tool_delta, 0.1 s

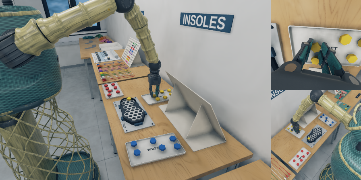R 116 602 1052, -1 100 -1, 99 1 14, 29. Base. Camera 641, -2 47 88, 100 4 0

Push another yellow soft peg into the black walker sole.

R500499495500500500489 B500500500
